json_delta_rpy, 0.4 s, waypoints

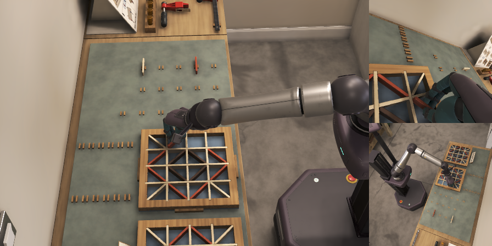R 676 70 48, 2 -5 -100, 72 -70 5, 1, tips 14 38 124, 23 54 125, 6 54 125, -10 42 56, -22 42 51. Base. Camera 657 1020 1254, -1 -64 -77, -100 3 -2

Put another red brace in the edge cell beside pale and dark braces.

{"arm": {"position": {"x": -0.1, "y": -2.0, "z": -10.0}, "rotation": {"roll": 0.2, "pitch": -0.2, "yaw": 0.1}, "grip": 0.00, "thumb": {"thumb_x": 1.6, "thumb_y": 16.1, "thumb_z": -6.0}, "index": {"index_x": -1.6, "index_y": -8.2, "index_z": -3.1}, "middle": {"middle_x": -0.6, "middle_y": -7.9, "middle_z": -4.0}, "ring": {"ring_x": 0.8, "ring_y": -0.9, "ring_z": 1.4}, "little": {"little_x": 0.6, "little_y": -0.5, "little_z": 0.3}}, "base": {"forward": 0.1, "left": 0.2, "turn_left": 0.0}}
